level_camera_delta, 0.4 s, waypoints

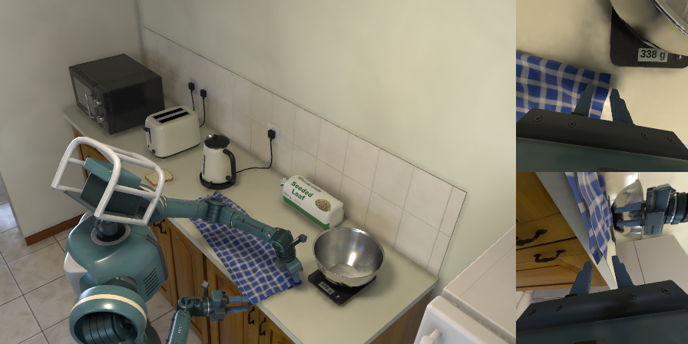R -22 1316 1076, 97 15 21, 14 -99 4, 36. L 156 1271 1174, 26 96 14, 48 0 -88, 31. Camera 1321, 1 57 82, 100 -2 0

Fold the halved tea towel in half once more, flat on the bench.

R533501505500500500500 L505506498499502502500
